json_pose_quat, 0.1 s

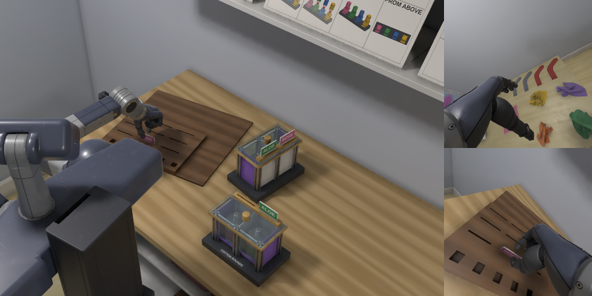R 307 -659 63, 0 1 -100, 6 -100 -1, 9, tips 15 30 124, 16 64 126, 7 44 74, -10 40 66, -21 39 59. L 544 -43 257, 0 0 -100, -100 0 0, 96, tips 15 12 123, 21 -106 124, 4 -106 125, -13 -107 122, -28 -104 102. Base. Camera -668 465 1292, 39 -64 -66, -85 -53 1
{"right": {"position": [0.307, -0.659, 0.063], "rotation": [0.004, -1.000, -0.031, -0.002], "gripper": 0.009, "thumb": [0.015, 0.030, 0.124], "index": [0.016, 0.064, 0.126], "middle": [0.007, 0.044, 0.074], "ring": [-0.010, 0.040, 0.066], "little": [-0.021, 0.039, 0.059]}, "left": {"position": [0.544, -0.043, 0.257], "rotation": [0.000, -0.707, 0.707, 0.002], "gripper": 0.096, "thumb": [0.015, 0.012, 0.123], "index": [0.021, -0.106, 0.124], "middle": [0.004, -0.106, 0.125], "ring": [-0.013, -0.107, 0.122], "little": [-0.028, -0.104, 0.102]}, "base": [0.000, 0.000, 0.000]}

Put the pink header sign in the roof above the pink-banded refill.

{"right": {"position": [0.307, -0.660, 0.051], "rotation": [0.002, -1.000, -0.031, 0.000], "gripper": 0.003, "thumb": [0.015, 0.034, 0.124], "index": [0.016, 0.057, 0.126], "ring": [-0.010, 0.040, 0.065], "little": [-0.022, 0.039, 0.059]}, "left": {"position": [0.545, -0.043, 0.257]}}
